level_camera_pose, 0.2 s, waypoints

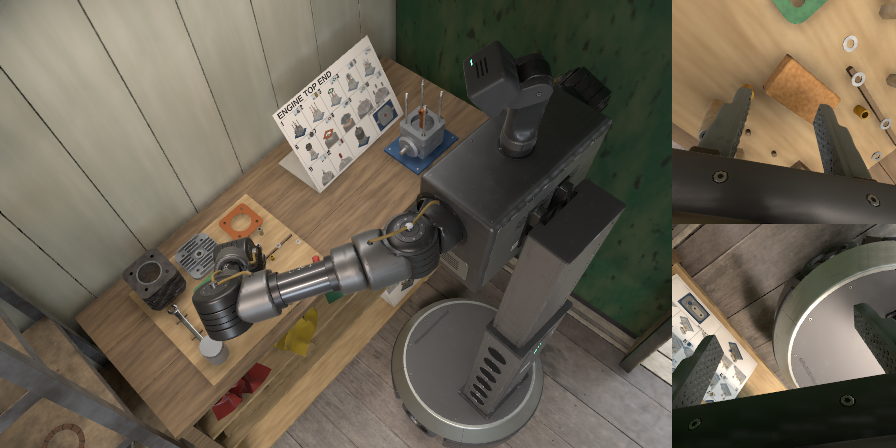R 465 1793 944, 0 100 0, 46 0 -89, 110. L -347 1410 672, -11 98 19, 11 -18 98, 53. Base. Camera 2332, -8 85 52, 100 9 0
R616948486500600500546500411110 L413853418489598519511482598053 B500500500

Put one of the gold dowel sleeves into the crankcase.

L414852415485595527552484584053
